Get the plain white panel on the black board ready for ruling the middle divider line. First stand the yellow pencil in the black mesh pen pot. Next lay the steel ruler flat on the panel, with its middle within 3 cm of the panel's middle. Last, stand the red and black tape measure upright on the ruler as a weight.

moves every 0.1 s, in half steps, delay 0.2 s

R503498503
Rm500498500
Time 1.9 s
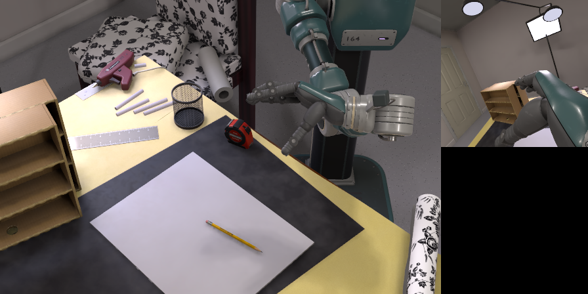C546 R518707467414534461449458575096t515488623i521606624m504606625r487607622l472604602e560756528

Ri498500500m500481499r500489501l500498501
Ri496500500m500456485r500458494l502476507
Ri495500500m502444462r502436467l506446496
Rm502457456r503448447l507438468
Ri498500500m502481468r502475456l504461454
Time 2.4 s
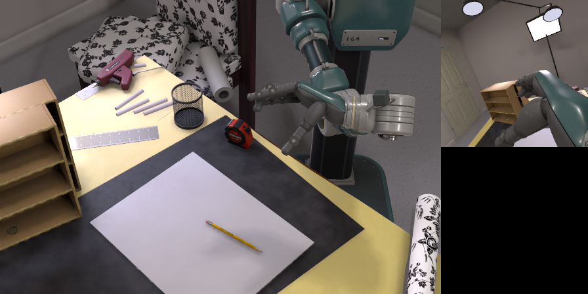C546 R518707467414534461449458575087t515488623i518605624m504574618r487579621l473590608e560756528

Rl502488462
Rm500499494
Ri499499500m500500495r500501495l501500494
R497506505499504496500t500506501i499494501
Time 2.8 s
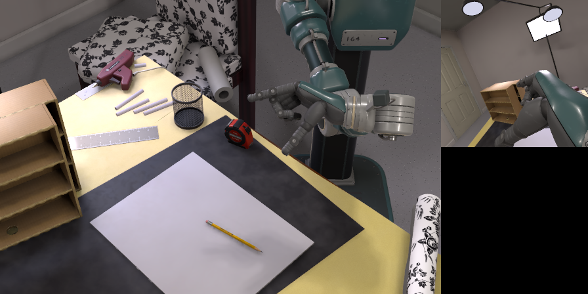C546 R518707467414534461449458575072t515488623i516605624m506544579r490539571l478539563e560756528

R490516509497510488500t500511501i500489501e482488492
R480528511494516481500t500512501i500486498e466482487
R473534514493522477500t500511499i500487493e485476489
R471540517494524473500t500511494i500487486e520472496
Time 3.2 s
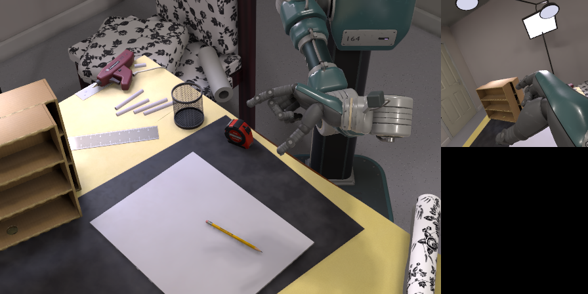C546 R516709468415538465451462578059t515496624i515596625m506544574r490540567l479539560e559755528

R475542516493524471500t500513486i501488485e539464499
R477544516491526471500t500511484i501489490e541456501
R475546516494526473500t501509488i502490496e537450500
R476548514494524473500t501511494i501491499e531444499
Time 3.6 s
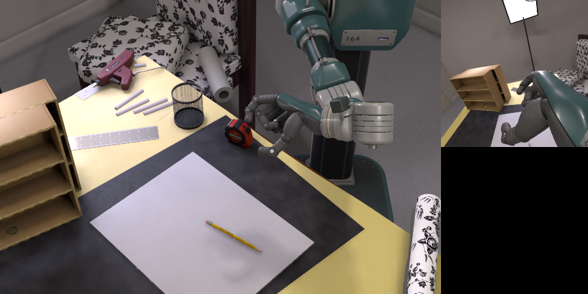C546 R509719471419554477460476588034t516512616i516578610m506544574r490540567l479539560e560750527

R478548511494524473500t501510498e518436496
R478548513493524471500t501511499i500495500e505432493
R480550513493524471500t500503500i500499500e494432493
R480552513491524471500t500501498i501493497m500500498r500500498l500501499
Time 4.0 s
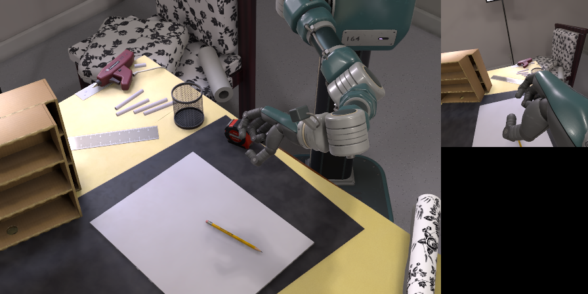C546 R504730474428569489473487595017t517524607i517568608m506544574r490540567l479539560e567738526

R482552510491526471500t500497500i500497500m501500500r500500499l500501500
R482554510493526471500t500502500i500498500m500500501e462428494
R486552509493524471500t501503501l500500501e454432494
R486552509493524471500t501504500e441450495
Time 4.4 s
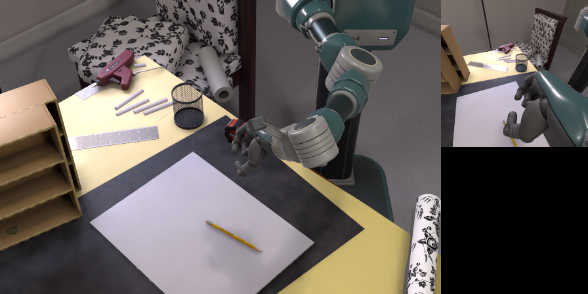C546 R500742476443582497490497599013t517525606i518564607m506543573r490540566l479540559e564726525

R484554510493524471500t501507497i502492497m500500498r500500499l500500499e433462495
R486554509491524471500t500501500i500499500m500501500r500500501l500499500e433474495
R488554511491524471500t500504498i500496498m500500499r500500499l501500499e433486495
R486554511493524471500t500498501i499504501m500500501r500500501l501500501e430496498
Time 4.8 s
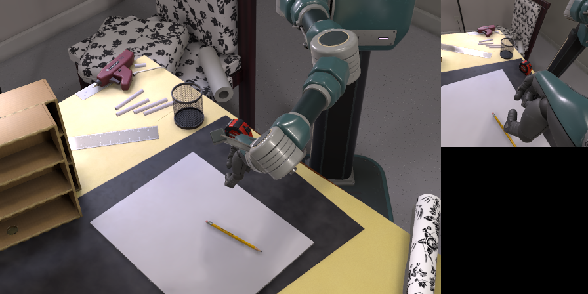C546 R497754478461592501508502600006t518531605i519561606m506543573r490540565l478540559e554713524

R484554512493524471500e427504496
R484554510491524471500e430510498
R486554509491524471500i500501501e433518501
R488554511491524471500
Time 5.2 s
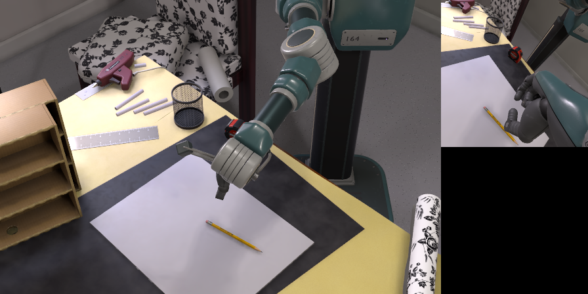C546 R494766479482598502527503596008t518531606i518563607m506543574r490540566l479539560e540711523

R488556511493526471500
R490556510494526473500
R490556509492524473500
R494548508493520477500
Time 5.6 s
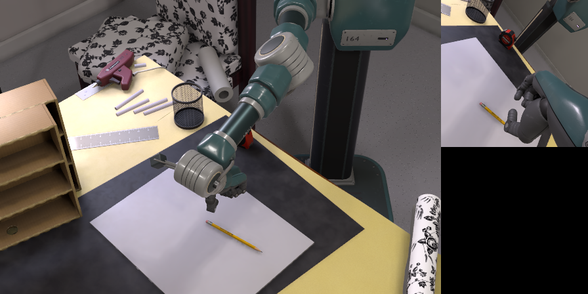C546 R491780481505600498547500588009t518530606i518564608m506543574r490540566l479539560e524717524

R497538507494516481500
R501522504495510487500
hold
hold
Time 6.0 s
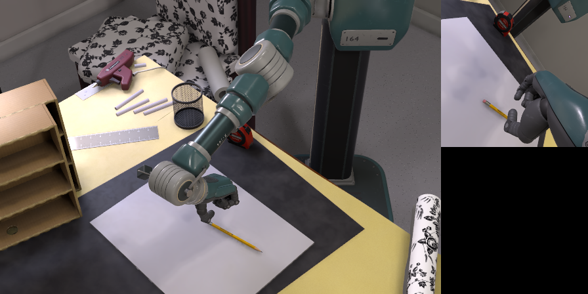C546 R491788481518598492557496582009t518530606i518564608m506543574r490540566l479539560e517721525

hold
R503498503
hold
R504498507
R506498507
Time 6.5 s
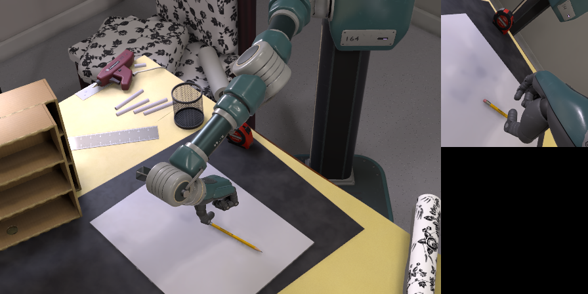C546 R491789481519598492557496582009t518530606i518564608m506543574r490540566l479539560e516722525

hold
hold
hold
R495528507
R490554510
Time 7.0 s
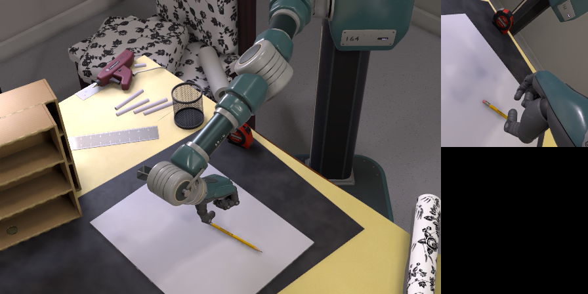C546 R491789481519598492557496582009t518530606i518564608m506543574r490540566l479539560e517721525

R490566510
R495558507
R499540506
R501522504
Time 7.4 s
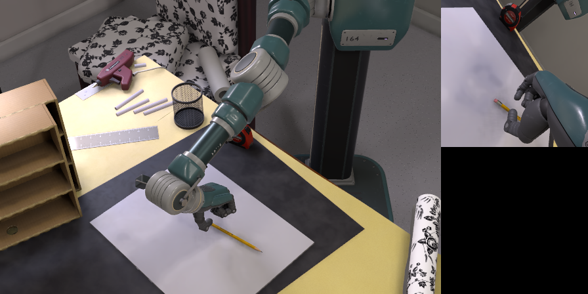C546 R489798482520598492557495582009t518530606i518564608m506543574r490540566l479539560e514728525

R503508503
hold
hold
Rt500504501i500496501
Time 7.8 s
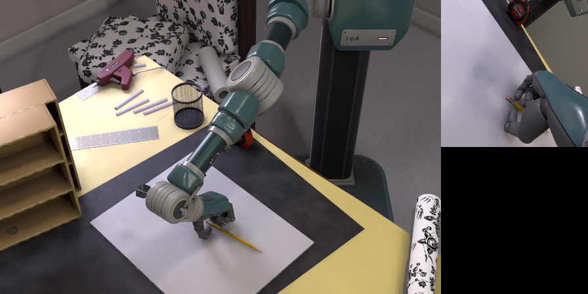C546 R489804483519598492557496582008t518530606i518564607m506543574r490540566l479539560e512733526

hold
Ri500495501
R503504503t500503500i501495500
Ri501495500
Ri501495500
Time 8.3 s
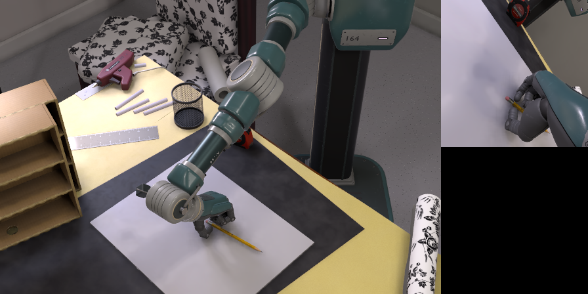C546 R489804483519598492557496582004t518533606i518561608m506543574r490540566l479539560e512733526

Rt500502501i500496501
Rt500502501i500496501
Rt500500501i499501501
Rt500500499i500499499m500500499r500500499l500500499
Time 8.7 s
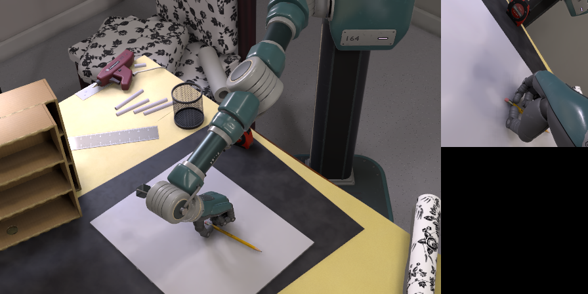C546 R489804483519598492557496582000t517536606i519555607m506543574r490540566l479539560e512733526

Rt500501498i500498498m500500497r500500497l500500497
hold
Ri500497500m500500497r500500497
Rm500500497r500500497l500500498
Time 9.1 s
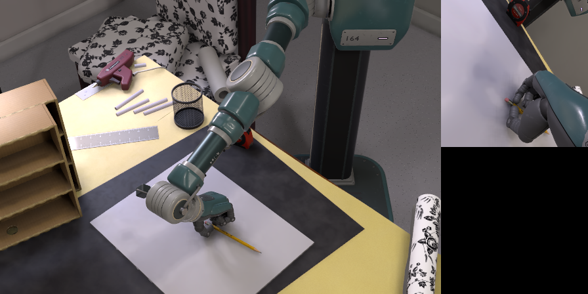C546 R489804483519598492557496582000t517536605i519555607m506543573r490540565l479539559e512733526

hold
Rt500502500m500500497r500500497l500501498
hold
R503498503
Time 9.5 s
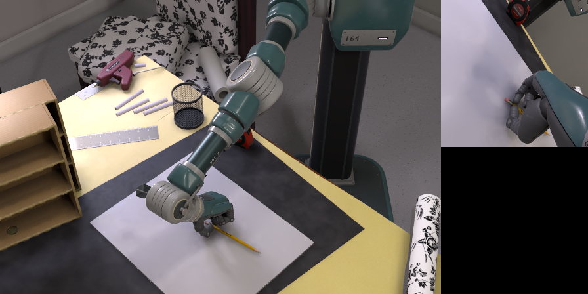C546 R489804483519598492557496582000t517536605i519554607m506544569r490540562l478540556e512733526

R503490503m500501498r500501499l500500499
R503478503
R503460505500500502500t501503499m500500499
R501440514506500507500m500500501r500501500l501500500
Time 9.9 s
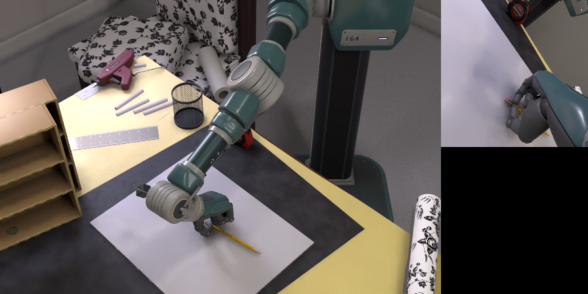C546 R489804483519598492557496582000t517536606i519554608m506544567r490540560l478540554e513732526

R499420525509500514500
R495410540513500522500r500500501
R490408556516500525500t500502500m500500501
R485412569518500525500e552434503
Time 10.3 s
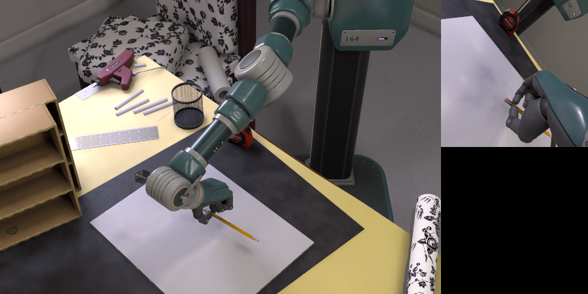C546 R488790486512599496558496582000t518536606i519554608m506544567r490541560l479540554e523718524

R482420576518500525500e545434508
R481426580518500525500e543442511
R480430584520500524500t500503498i501497498e537442516
R479434587520500524500i501496498r500501499e525430527
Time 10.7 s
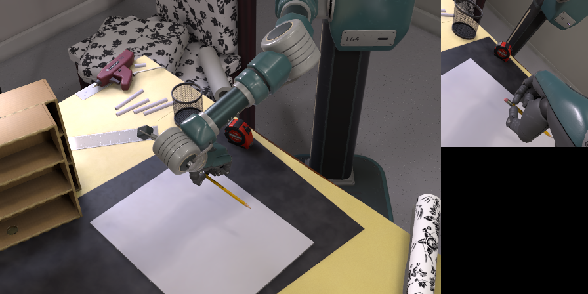C546 R483771501494600508559497581000t518536606i519554608m507544567r490541560l479540554e535703525

R478440591518500527500m500500499e514422534
R477448596518500527500t500503499e508426537
R475456598518500525500e503434538
R474466600518498525500e497440540
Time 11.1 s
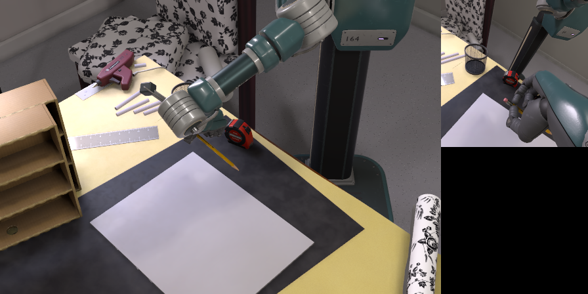C546 R478759518478596519559498580000t518536606i519554608m506544567r490542560l479540554e539690530

R472476603518498527500e491444541
R473482605518500527500e483450541
R473488605518500525500e479458535
R471494607518500525500e483470526
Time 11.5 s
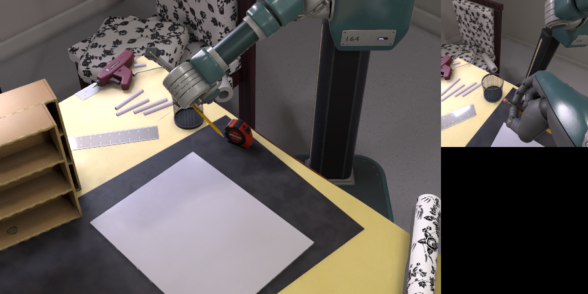C546 R470751542459586532559499580000t517536606i519554608m507544567r490542559l479540554e539673542

R471496607518500527500e491486514
R471494605518500527500e495496505
R472494603518500525500e499506494
R474496594516500523500e498514484
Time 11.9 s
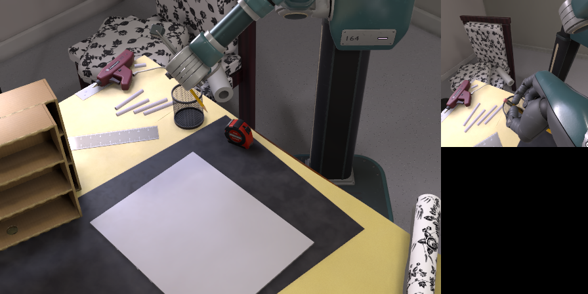C546 R464749563447574541560499580000t517536606i519554608m507544567r490542559l479540554e537668546

R479498579513500520500
R487498552509500512500
R495498524
Rt500502499i500497498
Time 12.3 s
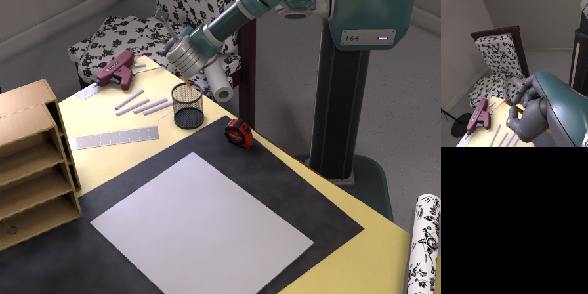C546 R458747583436560548560500580000t517536606i519554608m507544567r490542559l479540554e537670545

hold
Rm500500501
Rr500500501
hold
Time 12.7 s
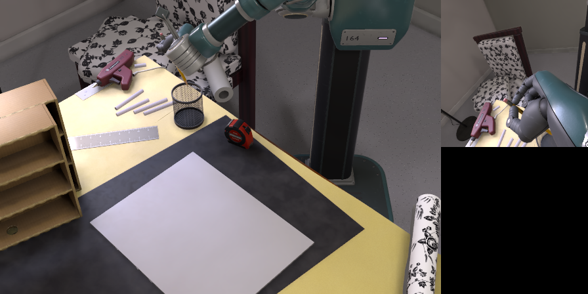C546 R457747586435557549560500580000t517536606i519554608m507544567r490542559l479540554e537671544

R500500500
hold
hold
hold
R498520511
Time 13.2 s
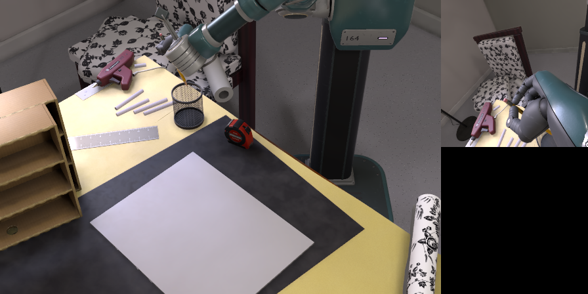C546 R457747585435557549560499580000t517536606i519554608m507544567r490542560l479540554e537671543

R494542518
R497564513e468536475
R507578503e471544470
R517580494e478548468
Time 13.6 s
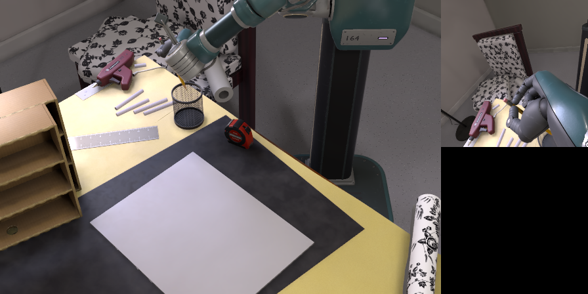C546 R456753587435557549560499580000t517536606i519554608m507544567r490542560l479540554e534674541

R522572489e485546471
R520556489498500500500e491538477
R515540493e492528483
R509526496e492516492
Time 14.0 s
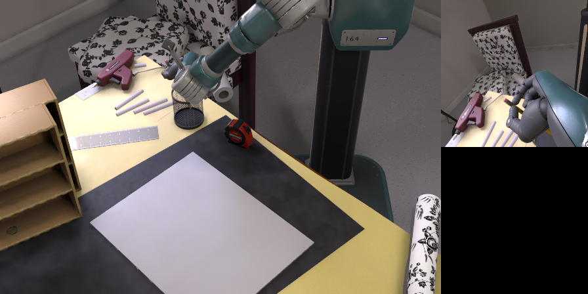C546 R459770585434557549560499580000t517536606i519554608m507544567r490542560l479540554e530684535

R506516499
hold
R502500500
hold
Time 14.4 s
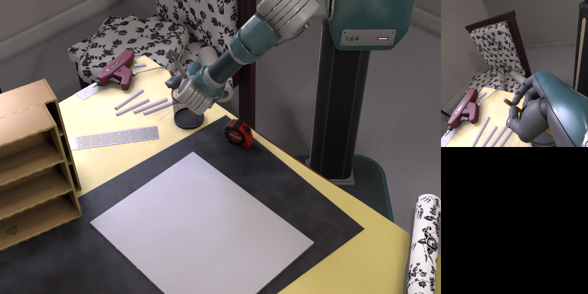C546 R460775584434557549560500580000t517536606i519554608m507544567r490542560l479540554e529688532

hold
Rt500501500i500498499
R502496502i500499500
Rt500499500i500501500
R503492503t500499500
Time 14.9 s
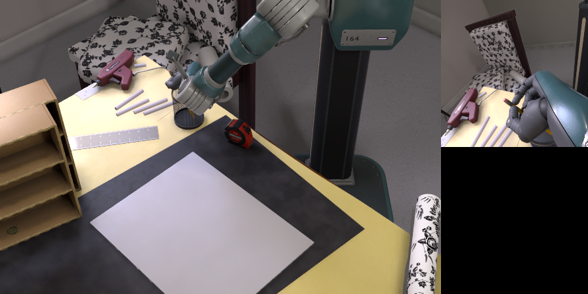C546 R460775584434557549560500580000t517536606i519554608m507544567r490542560l479540554e529688532

R500470502500498500500t500498500i500502500
R496448499500496498500t500497500i499503500
R475438487498486492500t500492500i499510500m500500502r500500502l500500502
R450444477496476484500t499487500i498514500m500499504r500498503l500498503
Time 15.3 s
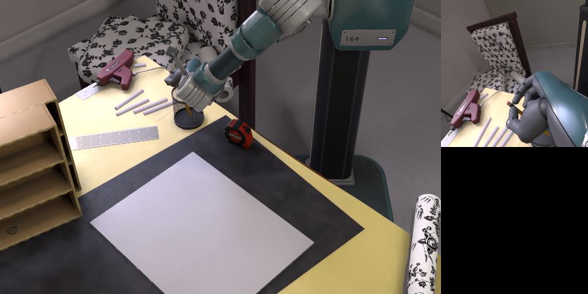C546 R460771584434558548559500581000t517535606i519555608m507544568r490542560l479540554e530686533

R429470467496470480500t499484501i498517500r500498503e465468528
R419498461496468480500t497485507i497518504m500500504r500499503l500499503e447486520
R415518460494468483500t497488508i498514507m500500503e440502514
R417524461494468483500t498494505i499509506r500500502e439508512
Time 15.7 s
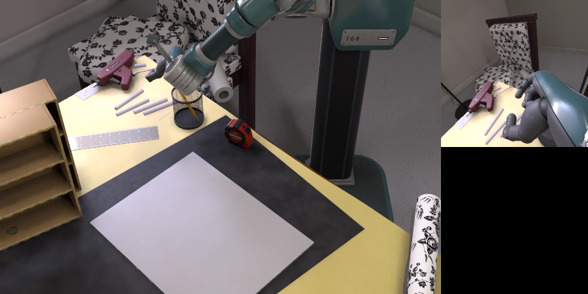C546 R448762578434567535543496590022t516520607i517572608m507543571r491540563l479538557e529677540

R422532462494466481500t499496502l500500501e435512511
R426538463494466481500e433516513
R428548465496466480500t501499500e429524514
R431556467496466480500
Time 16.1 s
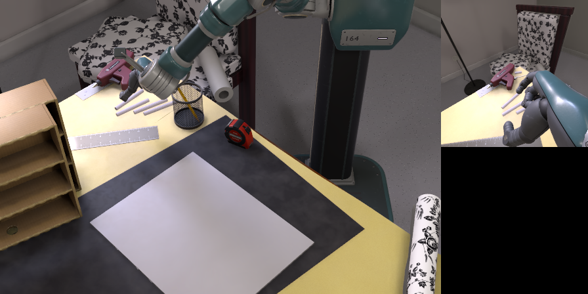C546 R430769568438577516520495598037t514511614i515583615m507543574r491540565l478539559e516677543

R438562471494468481500
R445564476494470483500
R459558481495474487500
R471544488495480489500
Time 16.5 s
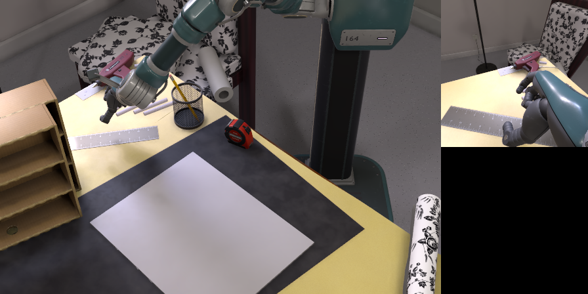C546 R416782560449586500496497600038t515510614i515583615m507543574r491540566l478539559e501683546

R487524495497488495500
hold
R504498501500500500500
hold
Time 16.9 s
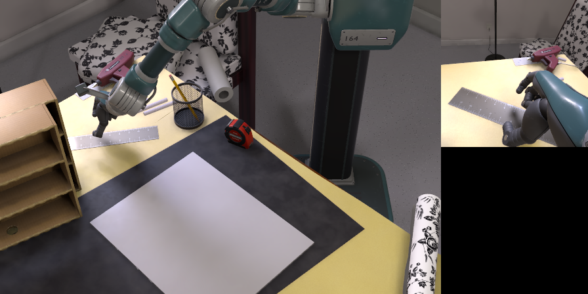C546 R410790557455589492483500599038t515510614i515583615m507543574r491540566l478539559e493688548

hold
R501518504
R501536504
R500548502e480540492
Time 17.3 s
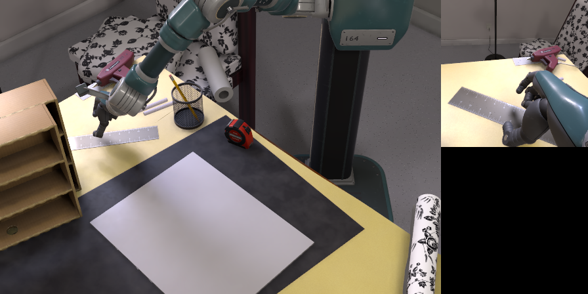C546 R410791557455589492483500599038t515510614i515583615m507543574r491540566l478539559e492689548

R500548502
R501540504
R503528503
R502514502
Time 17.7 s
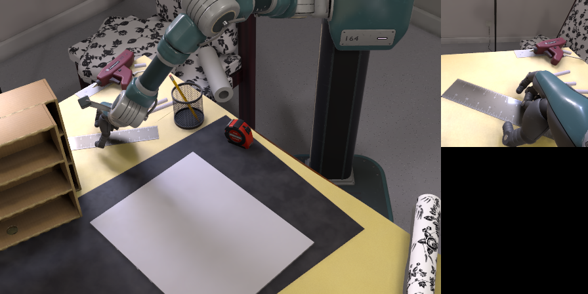C546 R410801558455589493483500599038t515510614i515583615m507543574r491540566l478539559e490695546

hold
hold
R502514502t500505493i500495492
R502522502
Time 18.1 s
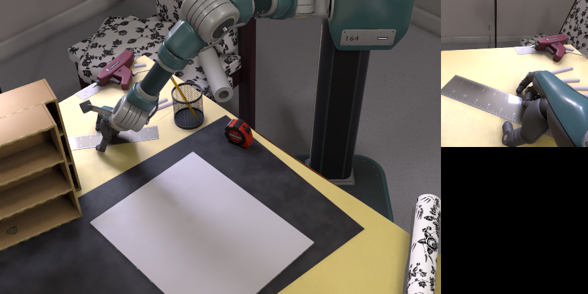C546 R410803557455589492483500599038t516511614i515583615m507543574r491540566l478539559e489699545

Rt499505494i500494494
R501510506t499505498i501495499
R503508505t499505499i501495500
Rt499505500
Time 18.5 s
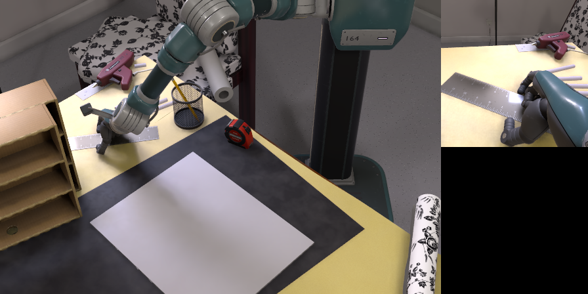C546 R410805557455589492483500599030t518516607i516578607m507543574r491540566l478539559e489700544

R503506503t498503499i500498500
R501500504t498508499i500493499m500500498r499501498l501501498
R501490504t499513497i501488497m500500497r500500497
R503476503t500514497i502487496m500500497l501501497
R502462502i502486495m500500497r500500497
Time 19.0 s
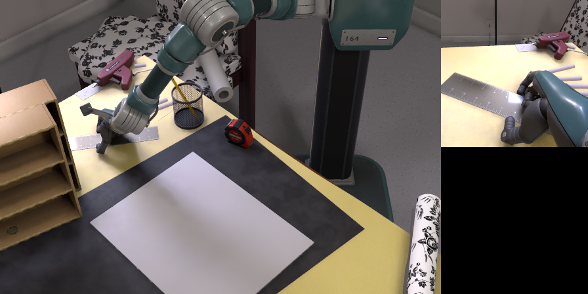C546 R410805557455589492483500599028t517517607i516577607m507543573r490540565l479539558e489700545

R504446501m500500497r500500497l500500498
R502442502m500500497l500500498
R502460502500498500500m500500497r500500497l500500498
R502484502
